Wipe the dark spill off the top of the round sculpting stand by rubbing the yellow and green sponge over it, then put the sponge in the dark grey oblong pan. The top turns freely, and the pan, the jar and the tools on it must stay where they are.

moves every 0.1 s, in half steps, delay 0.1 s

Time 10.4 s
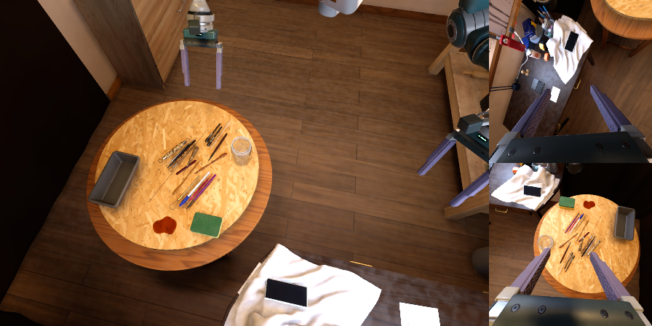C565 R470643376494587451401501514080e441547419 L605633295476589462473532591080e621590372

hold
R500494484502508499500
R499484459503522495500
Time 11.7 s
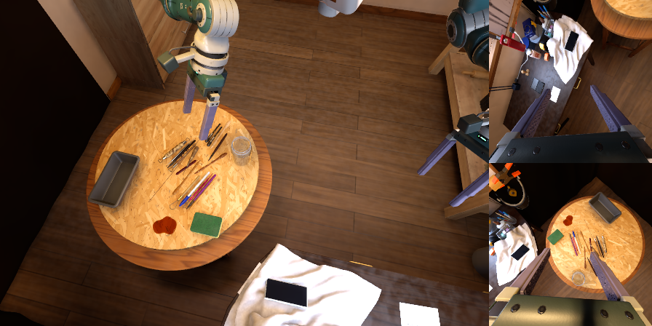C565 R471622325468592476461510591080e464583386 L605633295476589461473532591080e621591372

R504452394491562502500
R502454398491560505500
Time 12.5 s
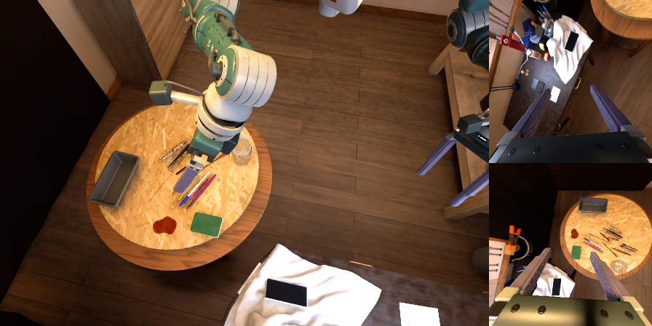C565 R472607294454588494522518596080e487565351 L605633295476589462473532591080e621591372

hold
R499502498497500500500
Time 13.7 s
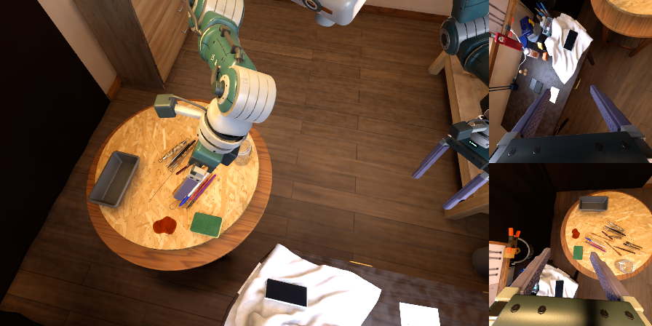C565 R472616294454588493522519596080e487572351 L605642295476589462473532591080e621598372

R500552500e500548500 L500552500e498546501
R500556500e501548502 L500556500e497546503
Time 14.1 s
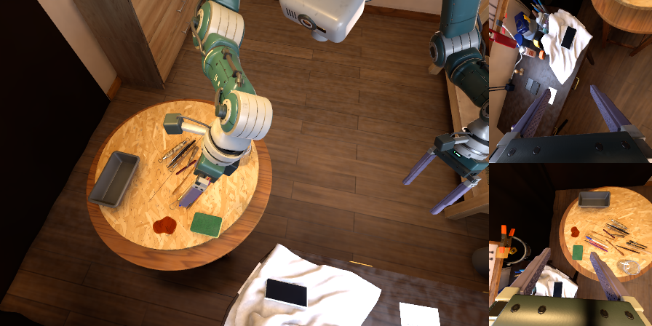C565 R472627294454588493522519596080e488582352 L605652294476589462473532591080e621607372

R500544500e500546500 L500544500e500546500
R500546500e500546500 L500546500e500546500
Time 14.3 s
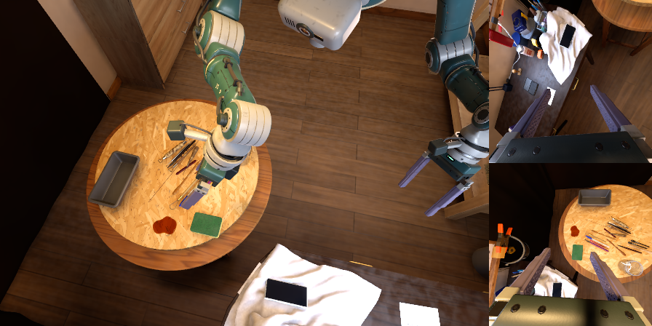C565 R472631294454588493522519596080e488586352 L605657294476589462473532591080e621612372

R500546500e500544500 L500546500e500544500
R500542500e500544500 L500544500e500544500
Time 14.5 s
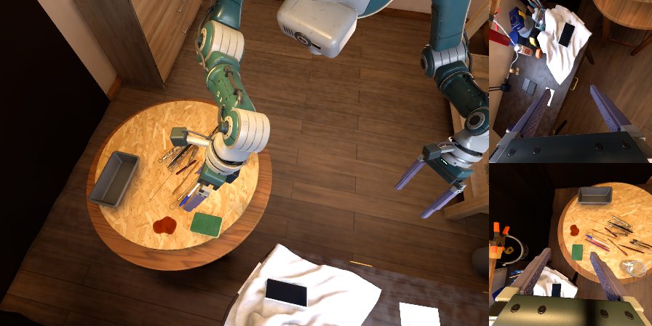C565 R472635294454588493522519596080e488591352 L605660294476589462473532591080e621616372

R500542500e500544500 L500544500e500544500
R500544500e500544500 L500542500e500544500
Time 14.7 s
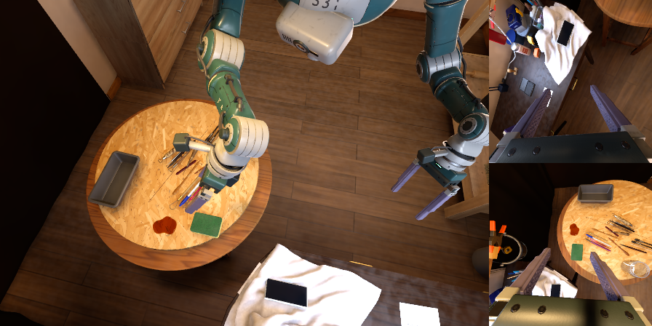C565 R472639294454588493522519596080e488595352 L605665294476589462473532591080e621621372

R500542500e500542500 L500542500e500544500
R500544500e500544500 L500544500e500544500
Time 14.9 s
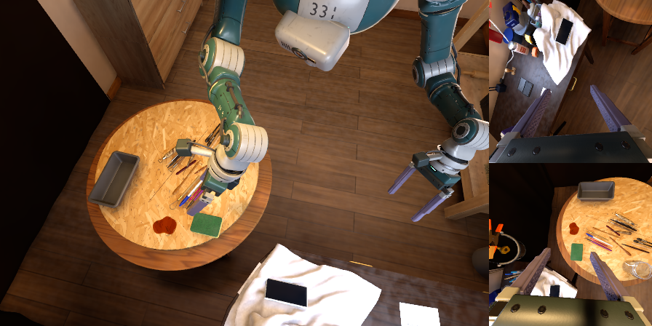C565 R472644294454588493522519596080e488600352 L605670294476589462473532591080e621625372

R500544500e500544500 L500544500e500544500
R500544500e500544500 L500544500e501544502
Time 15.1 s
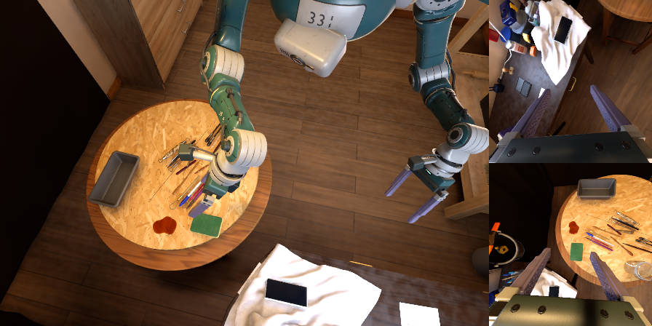C565 R472648294454588493522519596080e488604352 L605674294476589462473532591080e621630372

R500542500e499544498 L500542500e501544502
R500546500e500544500 L500546500e500544500
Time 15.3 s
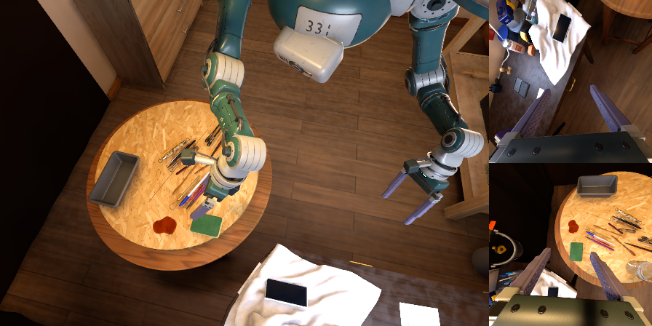C565 R472652294454588493522519596080e488609351 L605678294476589462473532591080e621634372

R500544500e500544500 L500544500e500544500
R500544500e500544500 L500544500e500544500
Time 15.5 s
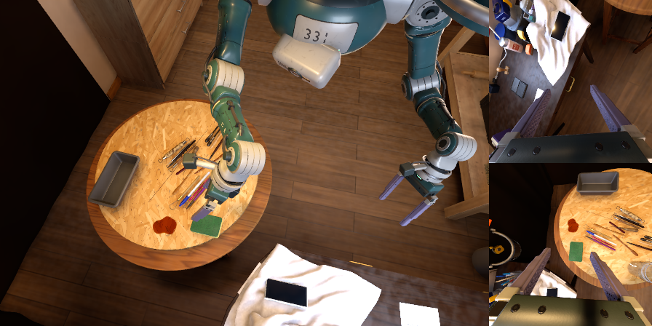C565 R472658294454588493522519596080e488613352 L605684294476589462473532591080e621638372

R500542500e500544500 L500540500e500544500
R500544500e500544500 L500544500e500544500
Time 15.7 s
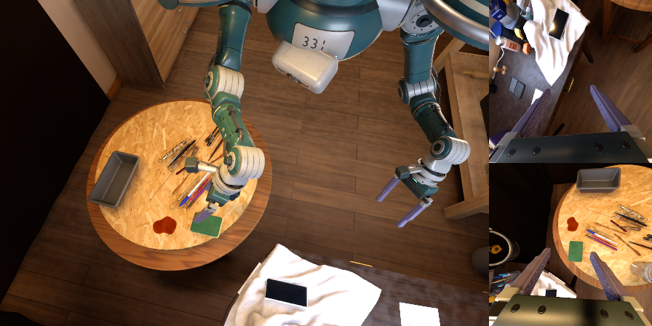C565 R472662294454588493522519596080e488618352 L605688294476589462473532591080e621643372

R500544500e500544500 L500544500e500544500
R500546500e500544500 L500546500e500544500
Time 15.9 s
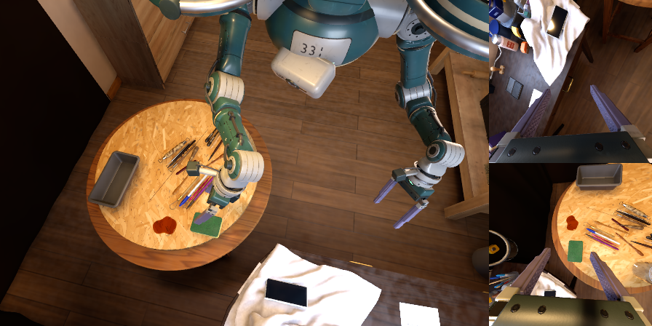C565 R472666294454588493522519596080e488622352 L605692294476589462473532591080e621647372

R500544500e500544500 L500544500e500544500
R500544500e500544500 L500544500e500544500
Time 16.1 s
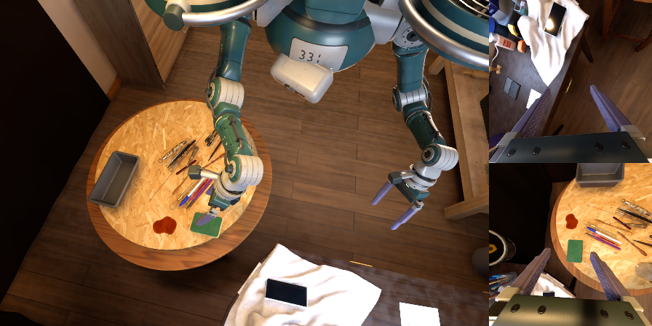C565 R472671294454588493522519596080e488627352 L605697294476589462473532591080e621652372

R500542500e500544500 L500542500e500544500
R500542500e500542500 L500542500e500544500
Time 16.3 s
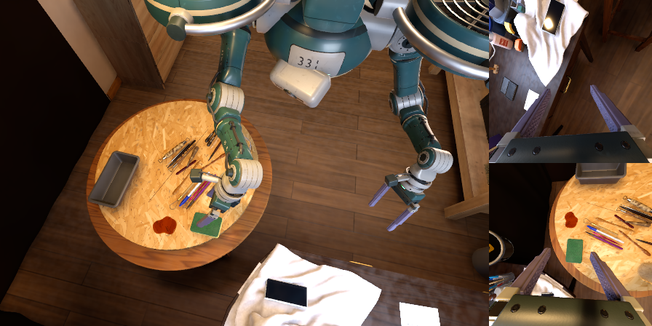C565 R472676294454588493522519596080e488631352 L605701294476589462473532591080e621656372

R500542500e500542500 L500542500e500544500
R500544500e500544500 L500544500e500544500
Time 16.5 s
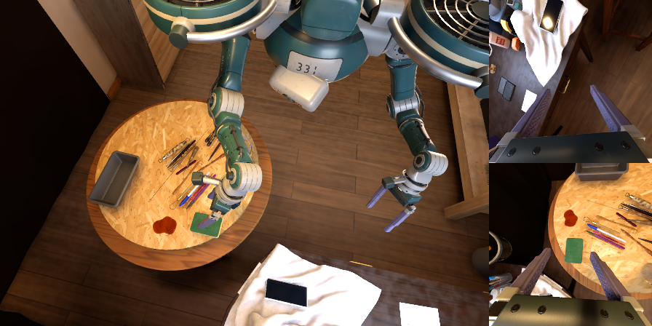C565 R472680294454588493522519596080e488635352 L605706294476589462473532591080e621661372

R500544500e500544500 L500546500e500544500
R500544500e500544500 L500544500e500544500
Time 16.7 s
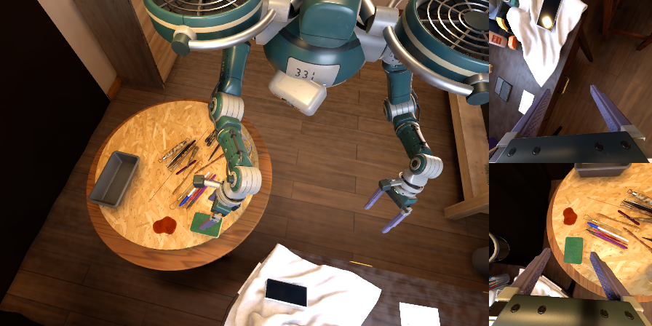C565 R472683294454588493522519596080e488640352 L605709294476589462473532591080e621665372

R500544500e500544500 L500544500e500544500
R500542500e500544500 L500542500e500544500
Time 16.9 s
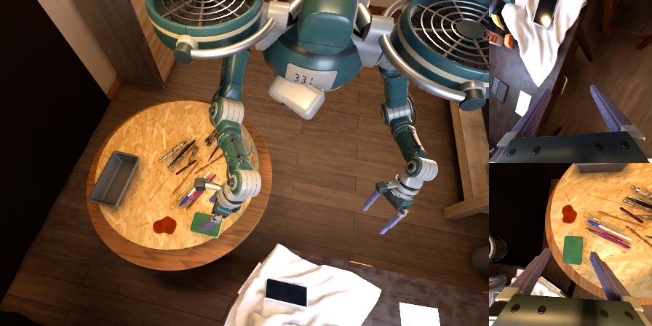C565 R472689294454588493522519596080e488644352 L605715294476589462473532591080e621670372

R500544500e500544500 L500544500e501544502
R500542500e500544500 L500542500e501544502
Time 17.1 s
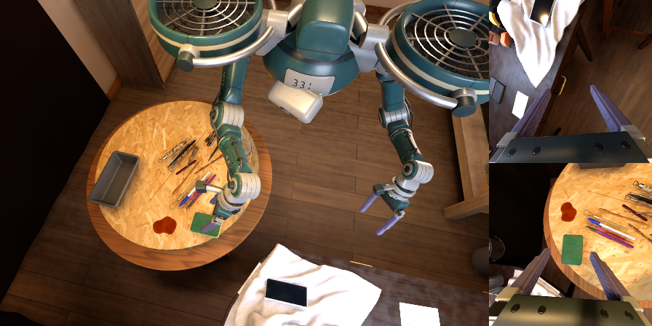C565 R472693294454588493522519596080e488649352 L605719294476589462473532591080e621674372

R500538500e499542498 L500536500e502544499
R500528500e499538498 L500528500e502540499
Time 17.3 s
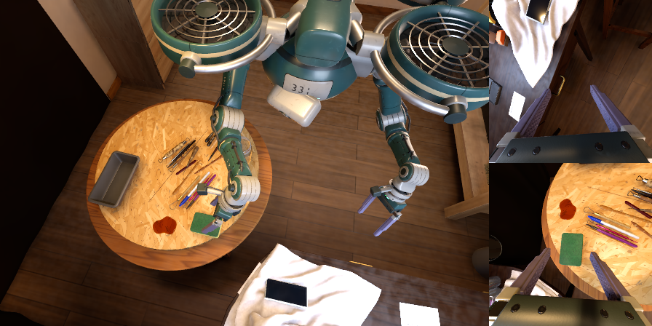C565 R472696294454588493522519596080e488653351 L605722295476589462473532591080e621679372

R500522500e499528498 L500522500e502530499
R500514500e499516498 L500514500e500516500
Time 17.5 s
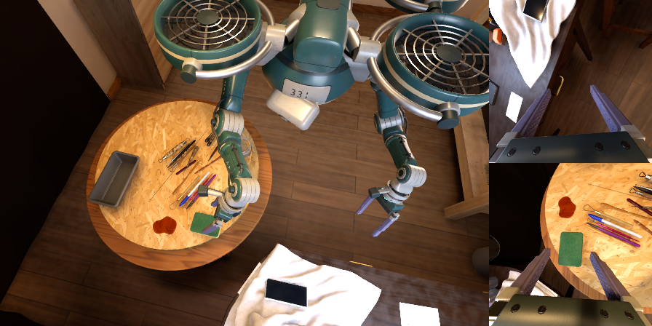C565 R472698294454588493522519596080e487656351 L605724295476589462473532591080e621682372

R500508500 L500508500
hold
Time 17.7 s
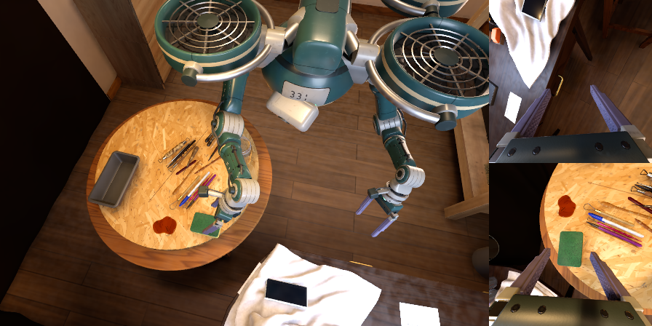C565 R472699294454588493522519596080e487657351 L605725294476589462473532591080e621683372

hold
R500502500
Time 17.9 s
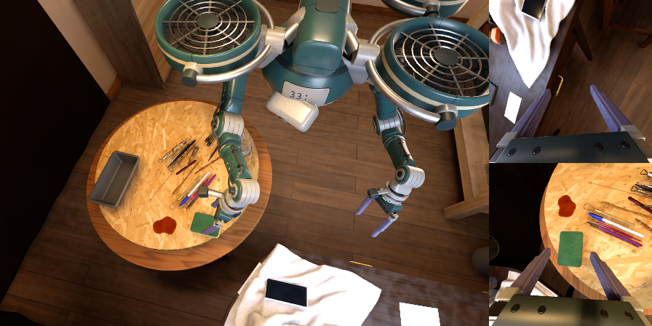C565 R472699294454588493522519596080e487657351 L605725294476589462473532591080e621683372

hold
hold
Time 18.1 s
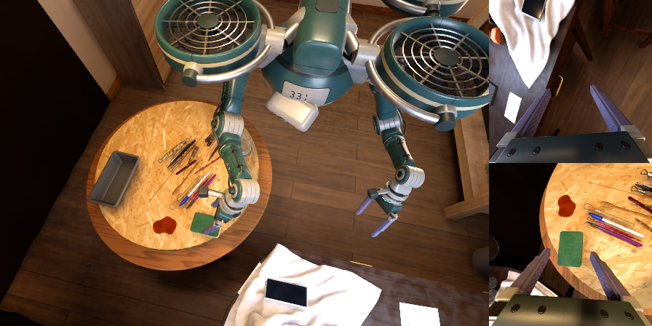C565 R472699294454588493522519596080e487657351 L605725295476589462473532591080e621683372

R495524497
R491548492
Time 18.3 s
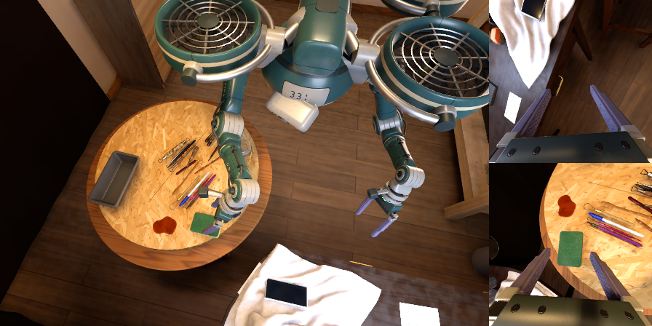C565 R471702293454588493522519596080e487657351 L605725294476589462473532591080e621683372

R489560493
R489556491498498501500
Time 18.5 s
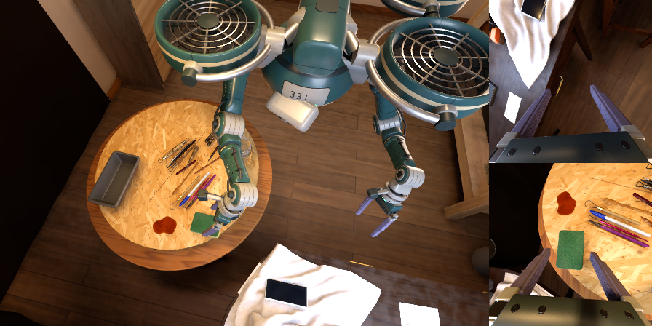C565 R470708293454588493522519596080e488658351 L605725295476589462473532591080e621683372

R491546492
R492536494
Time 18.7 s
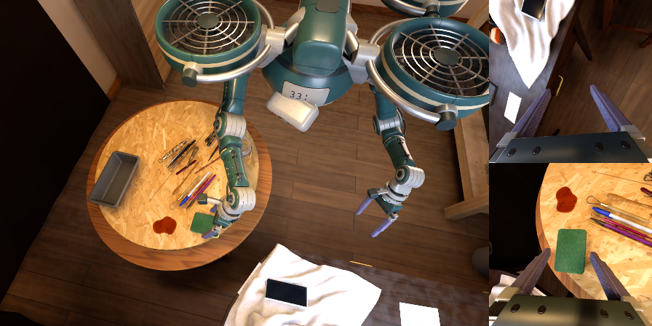C565 R470712292453588493521519596080e489658351 L605725295476589462473532591080e621683372

R496522495
R499508498
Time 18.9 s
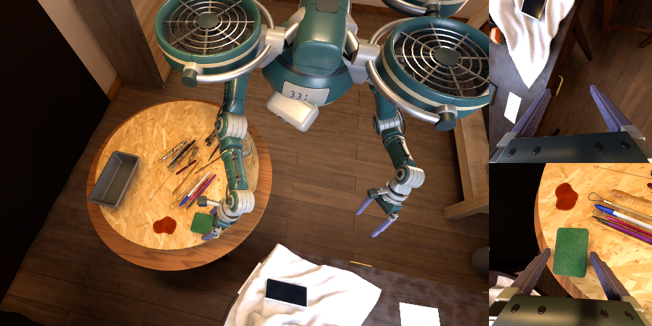C565 R469715292453588493521519596080e490658351 L605725295476589462473532591080e621683372

hold
hold
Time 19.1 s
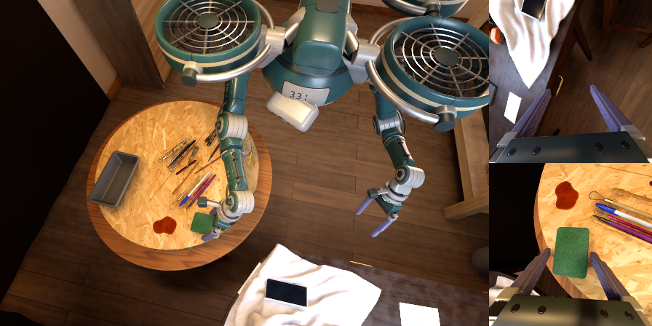C565 R469714292453588492521520596080e490658351 L605725295476589462473532591080e621683372

hold
R500500500500500500470
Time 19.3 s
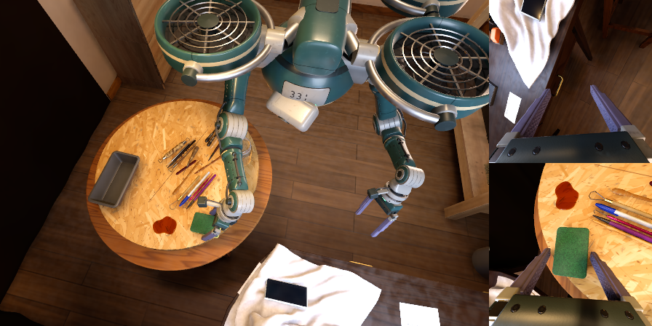C565 R469714292453588492521520596080e490658351 L605725295476589462473532591080e621683372

hold
hold
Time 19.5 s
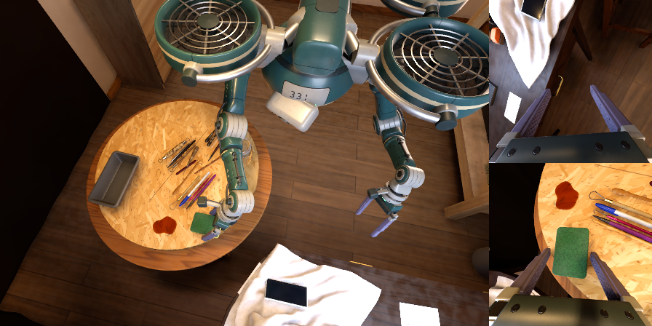C565 R469714292453588492521520596080e490658351 L605725295476589462473532591080e621683372

hold
hold
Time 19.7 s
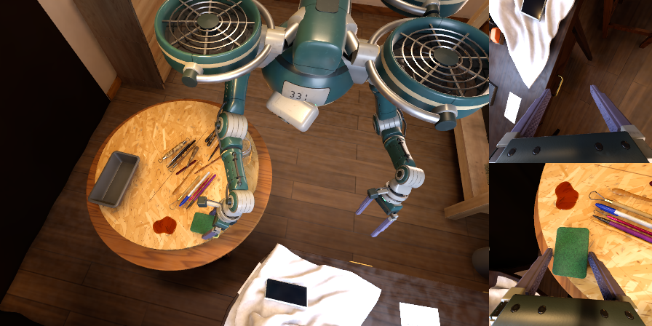C565 R469714292453588492521520596059e490658351 L605725295476589462473532591080e621683372

hold
hold
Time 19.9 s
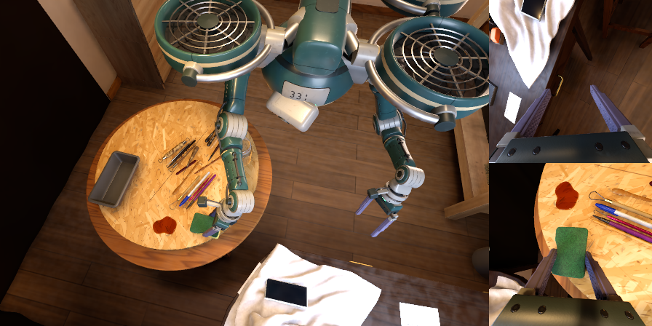C565 R469714292453588492521520596052e490658351 L605725295476589462473532591080e621683372

hold
R494488500500498500500
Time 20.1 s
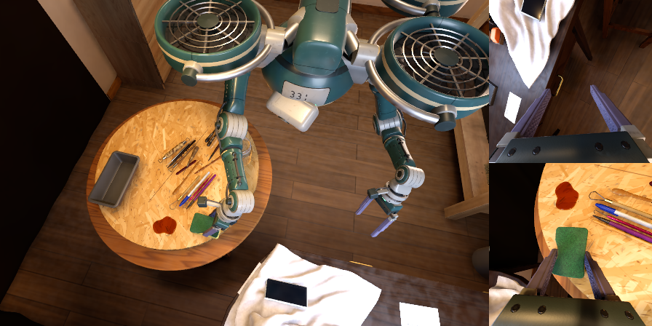C565 R469714292453588492521520596052e490658351 L605725295476589462473532591080e621683372

R487462500500496500500
R462452501501486502500
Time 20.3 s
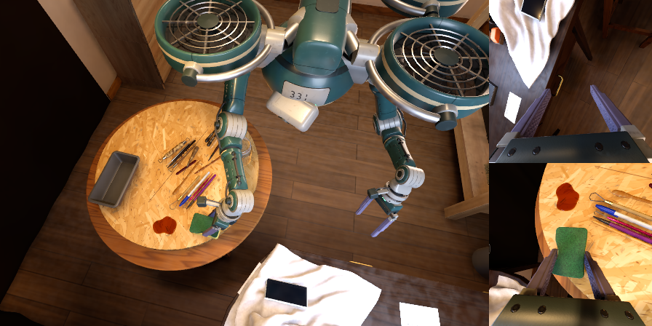C565 R467710292453588491519520596052e488658352 L605725295476589462473532591080e621683372

R428460501500474503500
R400480504500464503500
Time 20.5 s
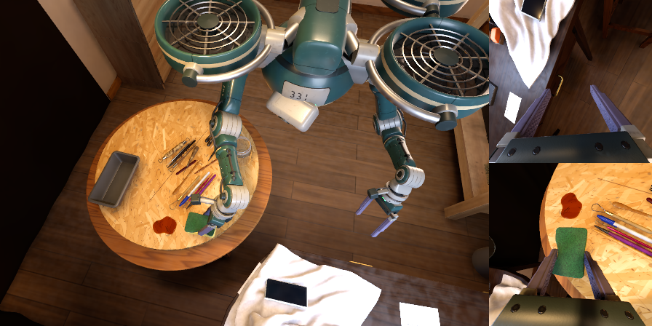C565 R459706292454588486509520598052e482659354 L605725294476589462473532591080e621683372

R390492504498460501500
R398502503498462501500
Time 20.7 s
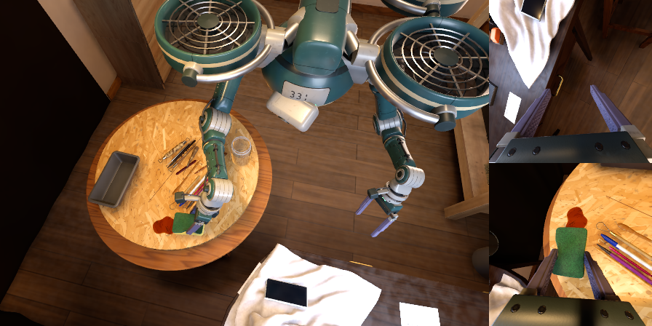C565 R451706292455588481498520598052e474660358 L605725295476589462473532591080e621683372

R408510503498466504500
R422516501498470504500
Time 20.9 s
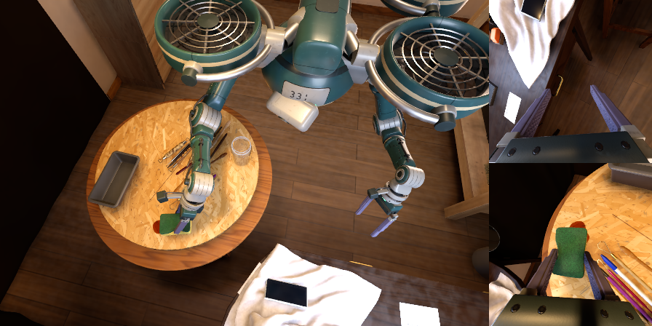C565 R439707292458587474483521596052e468661362 L605725295476589462473532591080e621683372

R438520501498476501500
R459514501498484501500
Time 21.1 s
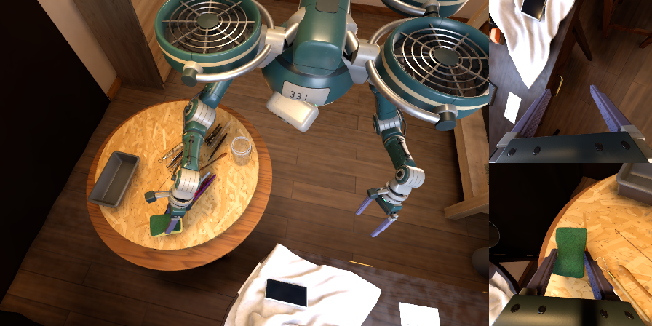C565 R434709292459587471477521595052e464660365 L605725295476589462473532591080e621683372

R480508501
hold
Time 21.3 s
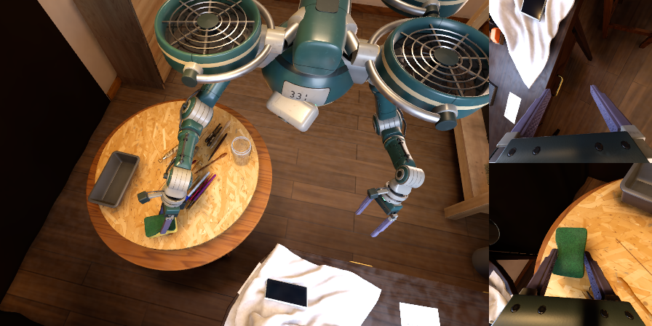C565 R432710293460586470474521594052e463660366 L605725295476589462473532591080e621683372

hold
hold
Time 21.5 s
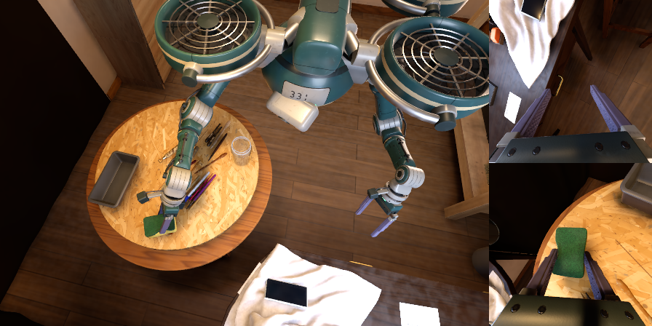C565 R432710293460586470474521594052e463660366 L605725295476589462473532591080e621683372

R500522500
R502540499
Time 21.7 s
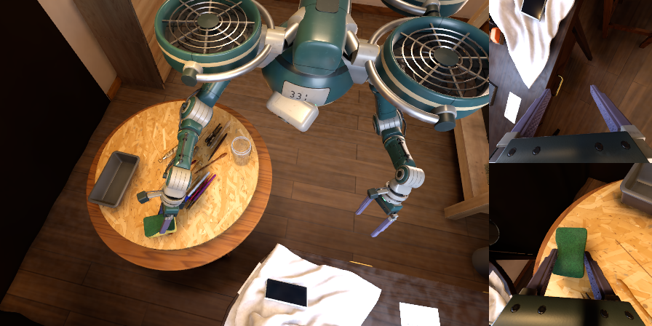C565 R432711292460586470474521594052e464661366 L605725294476589462473532591080e621683372

R503534500
hold
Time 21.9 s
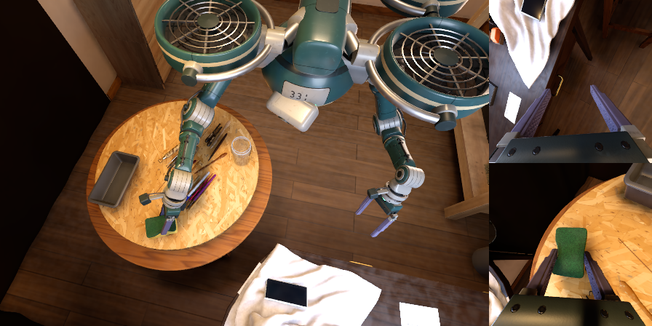C565 R432715292459586470474521594052e465661366 L605725294476589462473532591080e621683372

R500504497
R499502493
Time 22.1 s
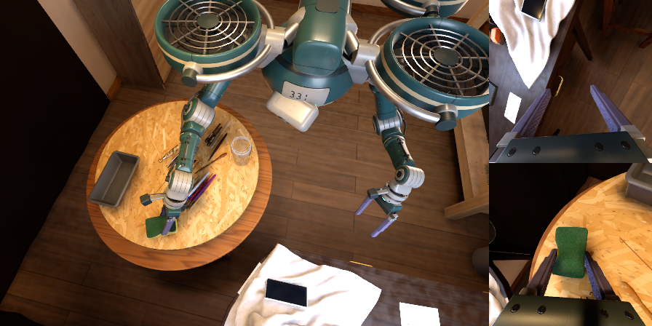C565 R432715292459586470474521594052e465661365 L605725294476589462473532591080e621683372

R498502483
R498502476
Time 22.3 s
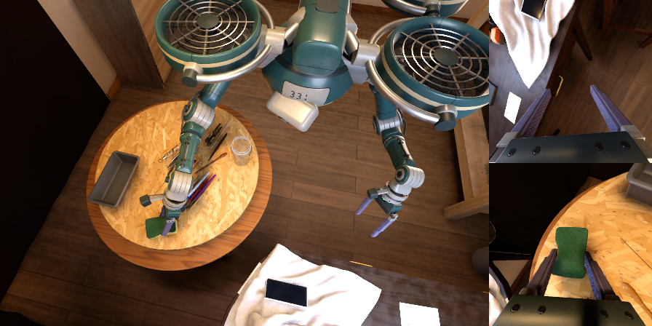C565 R431715290459586470474521594052e466660364 L605725295476589462473532591080e621683372

R498500473
R499500474
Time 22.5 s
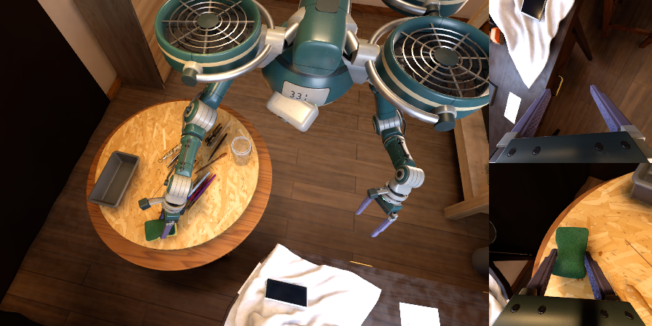C565 R431715288460586470474521594052e468658360 L605725295476589462473532591080e621683372

R499500480
R500500487
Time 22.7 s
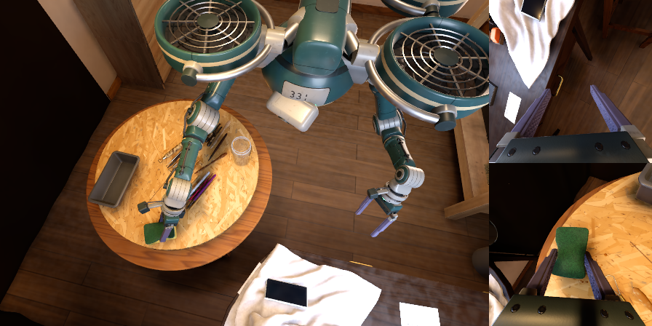C565 R431715286460586470474521594052e470655357 L605725295476589462473532591080e621683372

R500500497
R501502507
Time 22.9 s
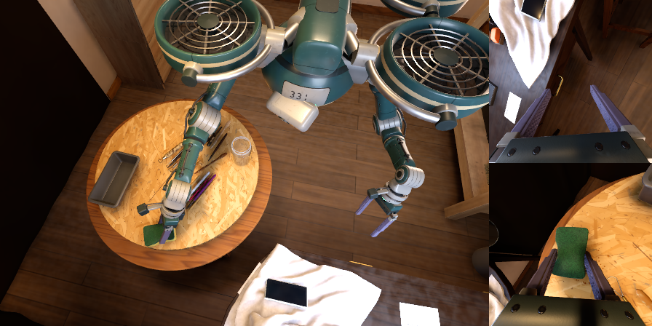C565 R431715286460586470474521594052e471655357 L605725295476589462473532591080e621683372

R502502517
R501502526
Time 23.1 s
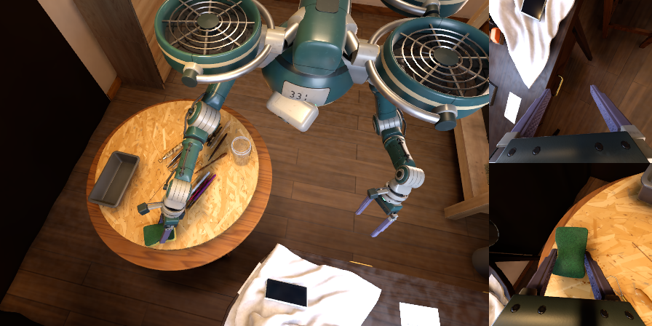C565 R431715287459586469474521594052e469657359 L605725294476589462473532591080e621683372

R503504531
R502502533
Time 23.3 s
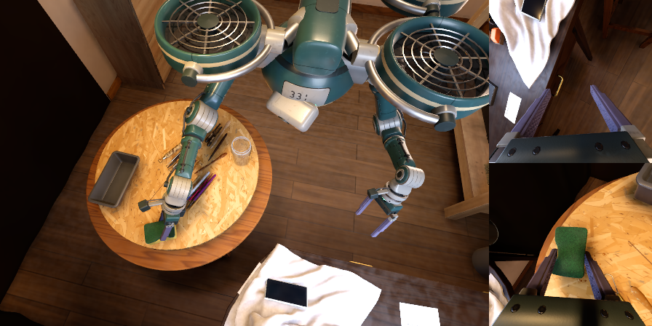C565 R432715289459586469474521594052e467660363 L605725294476589462473532591080e621683372

R502502527
R501502520
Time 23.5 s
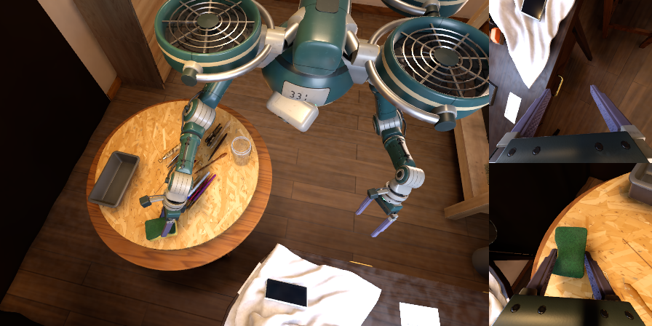C565 R432715293459586469474522594052e465662366 L605725294476589462473532591080e621683372

R500502503
R498504489
